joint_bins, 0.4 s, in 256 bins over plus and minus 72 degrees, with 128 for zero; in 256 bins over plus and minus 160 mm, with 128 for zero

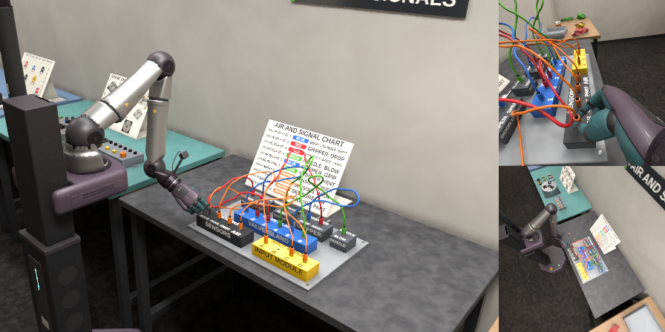R joints -1 61 -9 132 52 -54 75, 395 -188 885, 63 -21 -74, -31 -95 0, 0, tips 15 36 124, 16 57 126, 7 45 63, -10 44 56, -22 42 50. Torso joints 786. Base. Camera -658 -1323 1726, 68 61 -40, 67 -74 2

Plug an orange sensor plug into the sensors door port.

128 132 129 126 129 127 129 1 128 128 128 128 128 128 128 128 128 128 128 128 128 128 128 128 128 128 128
